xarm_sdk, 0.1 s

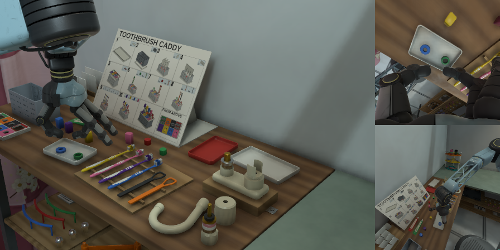R 511 171 68, -2 1 -100, 87 -50 -2, 25, tips 0 -26 157, 30 123 158, 0 22 159, -30 123 158. Camera 347 -1058 683, 36 83 -44, 92 -40 0
arm.set_servo_cartesian([510.6, 171.2, 68.3, -178.7, -0.1, 60.3])
arm.set_gripper_position(140)
arm.move_thumb(0.0, -26.5, 157.5)
arm.move_index(30.3, 123.0, 158.0)
arm.move_middle(0.0, 22.0, 159.1)
arm.move_ring(-30.3, 122.9, 158.0)

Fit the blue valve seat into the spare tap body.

arm.set_servo_cartesian([493.2, 209.3, 59.2, -178.2, -0.1, 59.8])
arm.set_gripper_position(144)
arm.move_thumb(0.0, -25.5, 157.5)
arm.move_index(30.3, 124.3, 156.4)
arm.move_middle(0.0, 24.0, 160.1)
arm.move_ring(-30.3, 124.9, 157.0)
